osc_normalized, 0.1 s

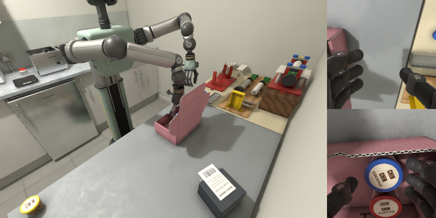R 594 56 64, 4 0 -100, 1 100 0, 66, tips 0 -42 145, 23 40 146, 0 41 146, -23 40 146. L 541 257 173, 21 -8 -97, 3 100 -8, 49, tips 0 34 145, 23 -33 146, 0 -33 147, -23 -33 146. Base. Camera 1010 -502 613, -56 58 -59, 74 68 -4

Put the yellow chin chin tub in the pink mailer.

[-0.008, -0.033, 0.111, 0.000, 0.000, 0.000, -0.18, 0.000, 0.000, 0.000, 0.000, 0.000, 0.000, 0.000, 0.000, 0.000, 0.000, 0.000, 0.000, 0.000, 0.000, 0.000, 0.000, 0.000, 0.000, 0.21, 0.000, 0.000, 0.000, 0.000, 0.000, 0.000, 0.000, 0.000, 0.000, 0.000, 0.000, 0.000, 0.000, 0.000, 0.000]
